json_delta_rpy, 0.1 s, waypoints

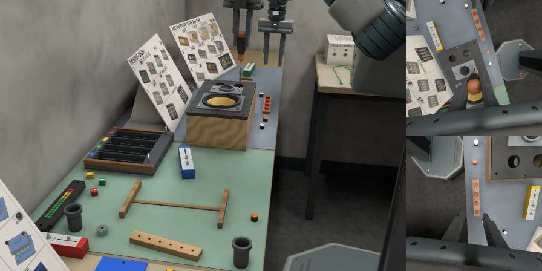R 443 -383 963, 0 0 -100, 100 0 0, 46. L 511 -151 1083, 0 1 -100, -100 3 0, 29. Base. Camera 97 1354 1451, 31 -85 -42, -94 -35 1

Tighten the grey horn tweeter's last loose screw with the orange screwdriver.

{"right": {"position": {"x": 0.1, "y": -0.4, "z": 0.3}, "rotation": {"roll": 0.2, "pitch": -0.1, "yaw": 0.0}}, "left": {"position": {"x": 0.3, "y": 0.1, "z": -7.2}, "rotation": {"roll": -0.5, "pitch": 0.2, "yaw": -0.7}, "grip": 0.00}, "base": {"forward": 0.3, "left": -0.4, "turn_left": 0.0}}
